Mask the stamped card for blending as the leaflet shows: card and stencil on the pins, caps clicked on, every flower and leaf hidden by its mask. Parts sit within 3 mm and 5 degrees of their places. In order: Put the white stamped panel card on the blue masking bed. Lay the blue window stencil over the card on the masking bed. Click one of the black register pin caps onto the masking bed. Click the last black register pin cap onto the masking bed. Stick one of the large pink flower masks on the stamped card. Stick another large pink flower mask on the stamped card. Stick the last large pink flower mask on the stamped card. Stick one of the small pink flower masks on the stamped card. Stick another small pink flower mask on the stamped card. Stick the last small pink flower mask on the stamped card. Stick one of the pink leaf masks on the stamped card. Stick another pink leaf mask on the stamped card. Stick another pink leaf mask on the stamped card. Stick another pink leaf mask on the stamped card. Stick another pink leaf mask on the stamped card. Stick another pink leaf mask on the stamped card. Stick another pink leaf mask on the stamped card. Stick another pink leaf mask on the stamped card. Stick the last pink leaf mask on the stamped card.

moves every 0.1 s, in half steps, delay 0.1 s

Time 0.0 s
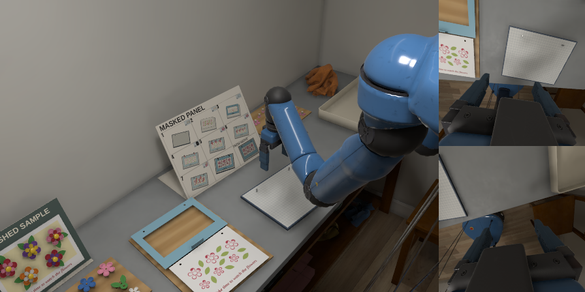C536 R639732590500600500574500568094e648696513 L537723529500600500574500567094e558688455

hold
B502502501
B506506503
L498500500 B513511506
B519516509
B524520511
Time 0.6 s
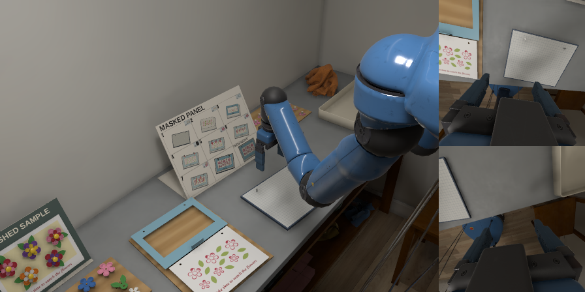C536 R633732590499600500573500569094e643696514 L531723528499600500573500568094e554688455

B528524512
B530527514
B531528515
B531527514
B530526514
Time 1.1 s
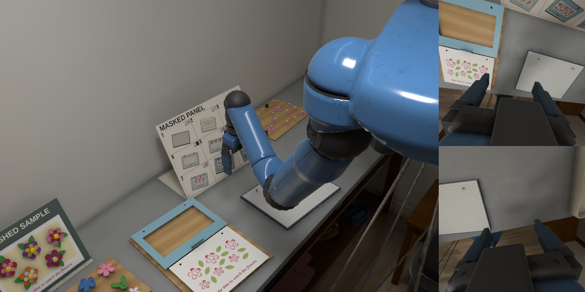C536 R602732593500600500569500572094e619696517 L504723525500600500569500572094e533688453

B526523513
B523520511
B518515508
B512510505
B505505503
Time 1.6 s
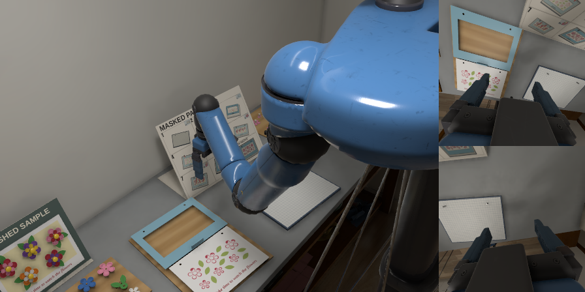C536 R578732593501600500566500575094e597696518 L483723522500600500566500575094e514688451

hold
hold
hold
hold
hold
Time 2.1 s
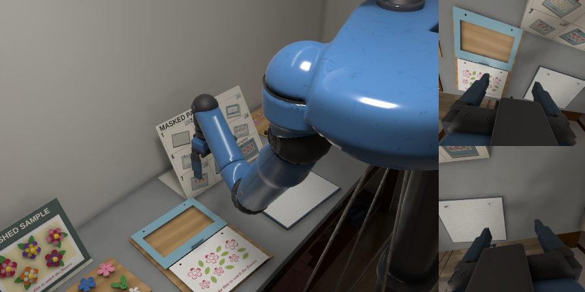C536 R578732593500600500566500575094e595696518 L483723521500600500566500575094e512688451

hold
hold
hold
R489504481 L501508480
R474508459500502502500 L496520460504502500500
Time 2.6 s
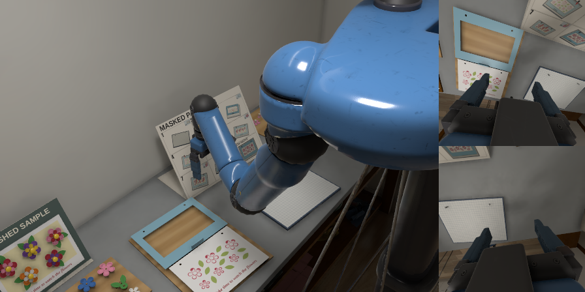C536 R577732593500600500566500575094e594696518 L482723521500600500566500575094e512688451

R456514434500502504500 L488534437506502502500
R443518417500502504500 L485544417506502502500
R439520409500502504500 L487550409506504500500
R439522409500502504500 L489550410506504502500
R439524411500502504500 L489552412506504502500
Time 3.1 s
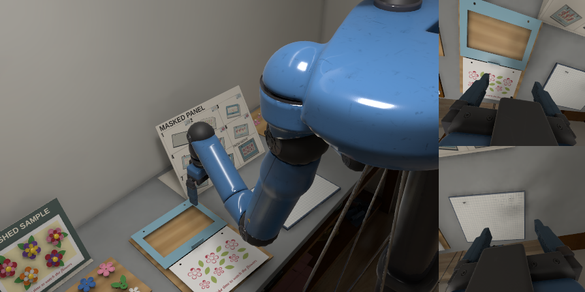C536 R565736575497600500567502574094e595700503 L480733503500600505568497573094e516697433

R441526413500504506500 L489554414506504502500
R441526411500504506500 L489556416506504502500
R439526411500502506500 L489558416506504502500
R437526411500502506500 L487560417506502502500
R439528411498502506500 L487560417506502502500
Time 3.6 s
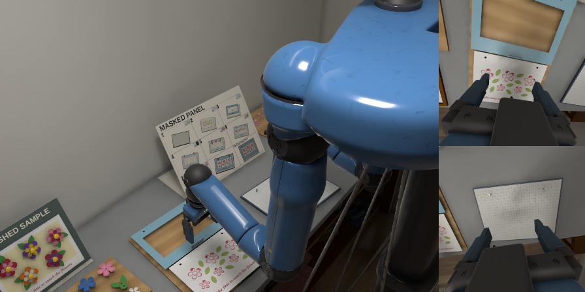C536 R549743550494600502569503572094e601702488 L477749479499599511571493570094e527702411

R439528413498502506500 L489560418504502502500
R439530413 L490556424504502502500
R439530413500502504500 L493544442504502500500
R439530413500504506500 L496532460502502500500
R439532413498504506500 L497516480
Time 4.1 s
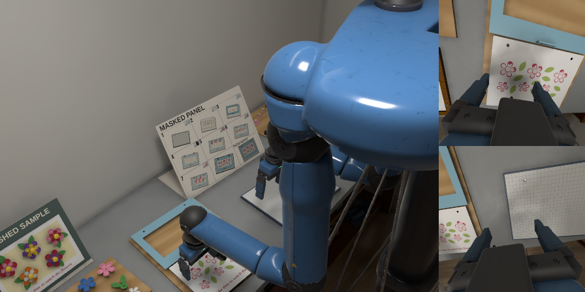C536 R531752523490599503571505570094e607702484 L474765458499599517572489568094e538701400

R437532413498502506500
R437532413500502506500 L500500500
R437532413500502506500
R437532413498502506500
R441532417498502504500
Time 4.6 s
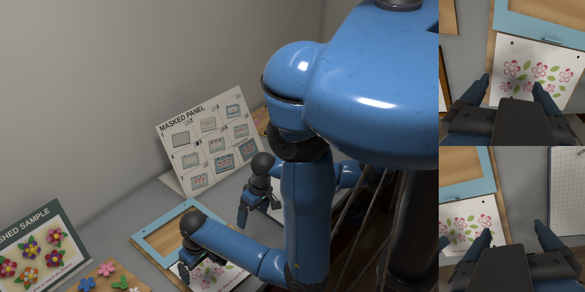C536 R514761498485599503572508569094e603702487 L474766456498599517573490568094e540701400

R454524435498502504500
R467516456
R483508477
R494502492500500502500
hold
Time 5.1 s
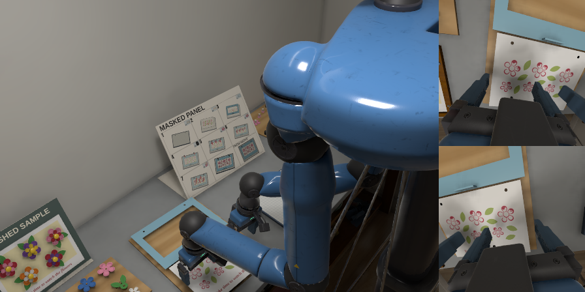C536 R505766485483599503573510568094e595701487 L474766456498599517573490568094e540701400

hold
hold
hold
R496518500 L496510498
R492536498 L494522496
R494538498 L494528496
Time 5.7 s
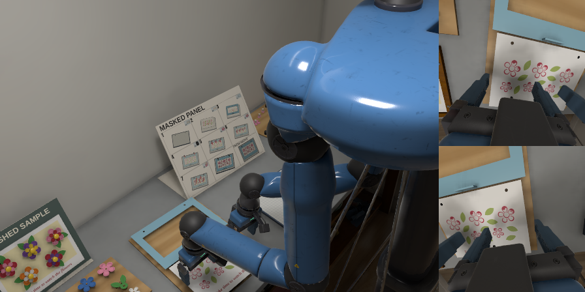C536 R505767485483598503573510568094e594701487 L474766456498599517573490568094e539701400

R496530498500498500478 L496530498502500502500
R500518498 L498526498
L500518498500500500500
L500508500
L500502500
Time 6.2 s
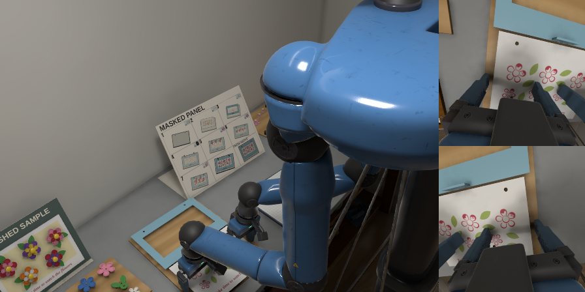C536 R504775485483599503572510568092e592701487 L473774455498598517573489568094e539701401

hold
L500500500500500500478
hold
hold
hold
hold
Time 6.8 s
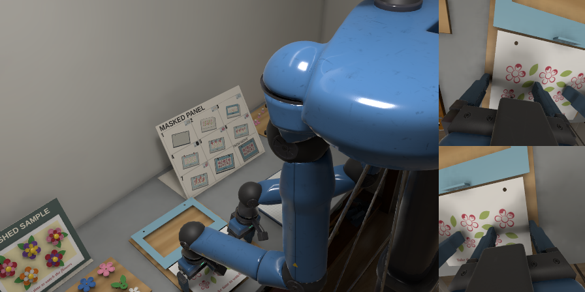C536 R504775485483599503572510568072e592701487 L473775455498598517573489568094e538701401

hold
R496498498
hold
hold
R496488498 L504488502
R498474500 L504476502
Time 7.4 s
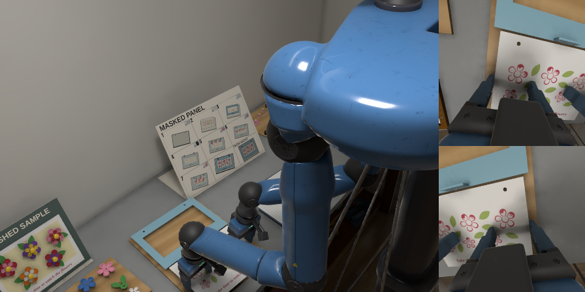C536 R505774485484599504573510568073e593701487 L472774455498599517573490568073e538701401

R502464504 L508466508
R509460512 L515462515
R522470529 L530472532
R537486544498502502500 L543486550
R543494552 L549496557
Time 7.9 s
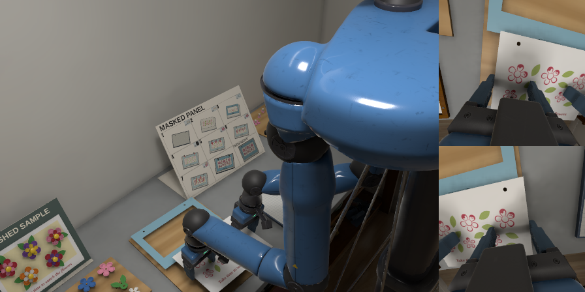C536 R509767490483599504573510568073e597702487 L476766460497599517573490568073e539701399

R545498555 L549500559
R545500555500500500500 L551500559502502498500
R545500555 L551500559
R545498555 L549500559
R543498554 L547500559
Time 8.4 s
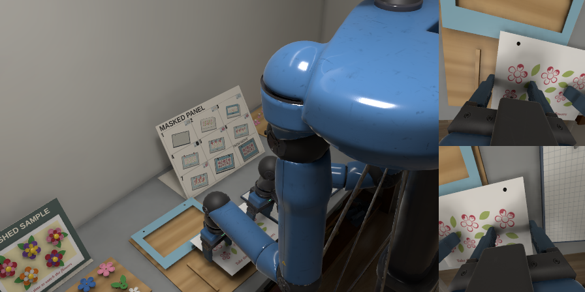C536 R522767506484599503573510567073e608701486 L489766476497599517573491568073e535701399

R545500553 L549500559502502498500
R545500555500502502500 L549498559
R545500555 L549500559
R543498556 L550500561
R545498555 L549498559
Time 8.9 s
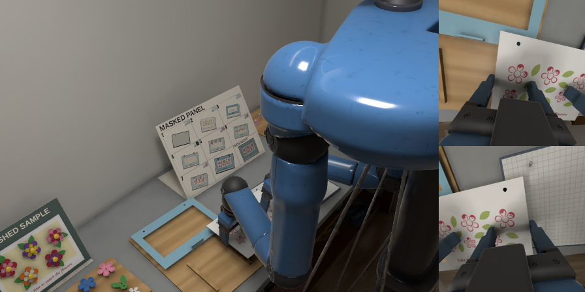C536 R535767522483599503574511567073e613701481 L502767492497599517574491567073e531702406

R545500555 L549498559502502498500
R545500555 L550500561
R545500555500502500500 L548500561
R545500555 L548498561
R545500555 L550498561
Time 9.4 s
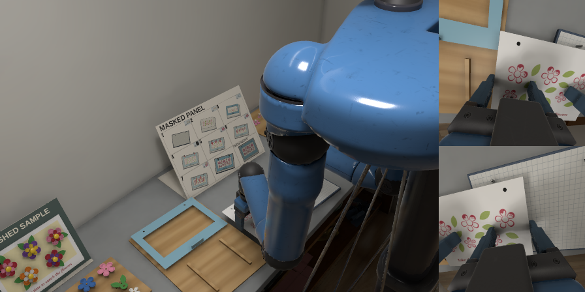C536 R547767537483599503574511566073e612701477 L515767508498599517574490567073e529701418

R547500555 L549498559502502498500
R547500555 L549498559
R545500555 L548498561
R545500555 L548498561
R543500554500502500500 L547498557
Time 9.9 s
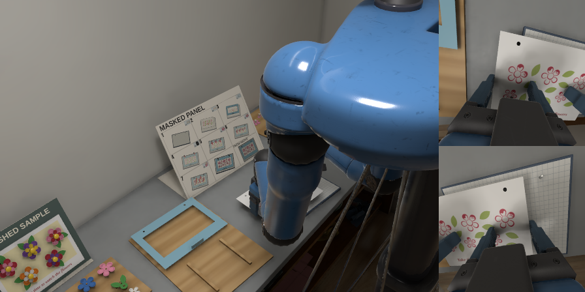C536 R560767553483598503574511566073e606701479 L528767524498599517574490566073e530698433

R543500548 L545498553
R536502540 L537500548
R526506531 L528504536
R513510517 L517508521502502500500
R504514506 L509512510
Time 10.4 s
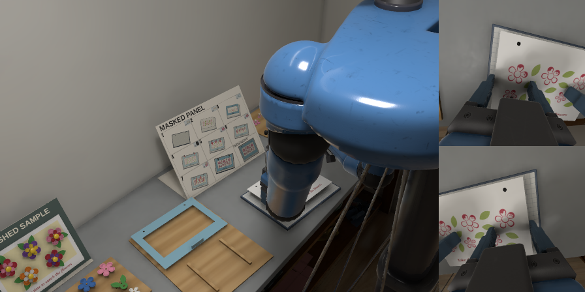C536 R570768564483598504575510566073e602702486 L537768535498599517574490566073e533692447

R500510500 L502508504
hold
hold
hold
hold
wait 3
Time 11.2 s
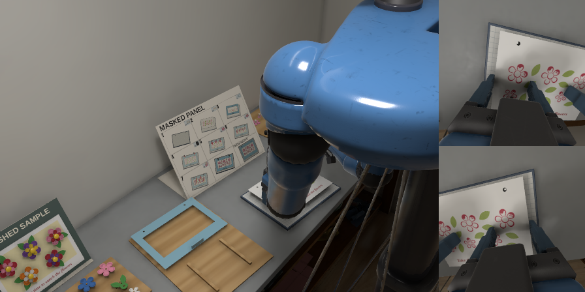C536 R571770566483599504575510566073e602702487 L538770536498598517575490566073e534691449

hold
R496504498 L498504502500500498500
R494508498 L498508504
R496508498 L498506504
R498508498498500500500 L498506504
R498506496 L500506502
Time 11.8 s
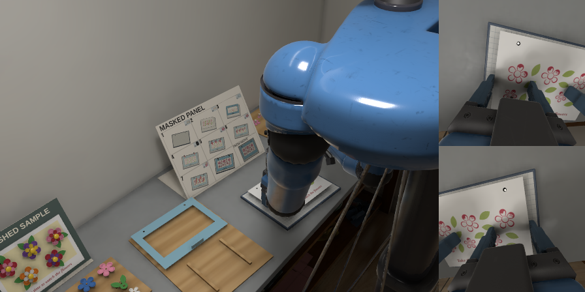C536 R570771566484599504575510566073e602702487 L537771536498599517575490566073e533690450

R496506496 L500504502
L500504502
R498504498
R498504498 L500500504
R498504498 L502502504500502498500
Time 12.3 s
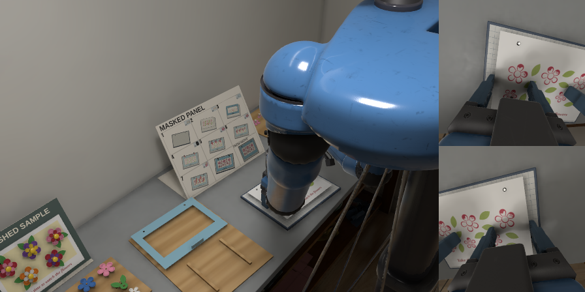C536 R570773566484599504575510566073e601702488 L537773536498599517575490566073e533690451

R498502496498500500500 L502502502
R498502496 L500500502500500498500
R496504496498500500500 L500502502
L498502502
R498502498498500500500 L500500502500500498500
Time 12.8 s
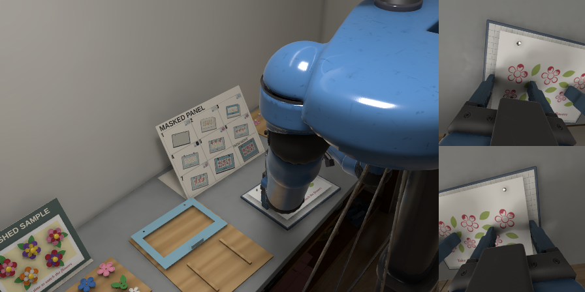C536 R570774566485599503575510565073e601702488 L537774536499599515575491566073e533689452

R498502498496500500500 L500498504500500496500
L500498504
hold
hold
R500500500500500500521 L498498500500500500521
R502500502 L496498498
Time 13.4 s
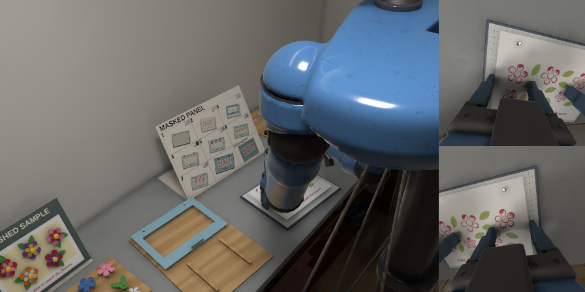C536 R570774566485599502575510565073e601702489 L537774536500599515575490566073e533689452

R502498502 L496500498
hold
hold
hold
hold
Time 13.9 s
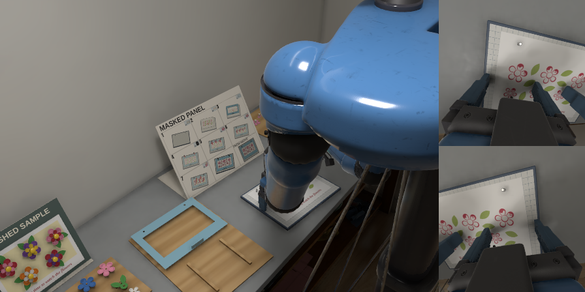C536 R570774566485599502575510565094e601702489 L537774536500599515575490566094e533689452

R500482500 L498482498
R496464498 L494464496
R473454488 L471454488
R446456475 L444456473
R422470466 L422470464502500500500
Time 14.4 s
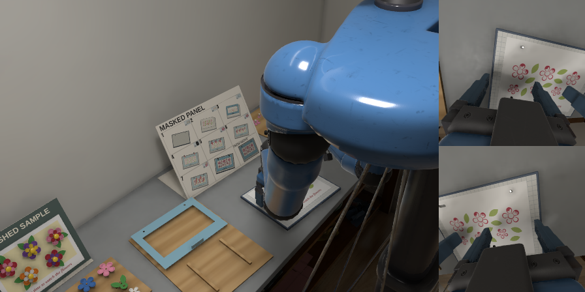C536 R566766564485599502575510565094e601702488 L532766534500599515575490566094e532691448

R408486459500498502500 L405486457
R401494458 L399494454
R401496458 L399496456
R400496460 L399498456500498502500
R402498460500498502500 L401500456
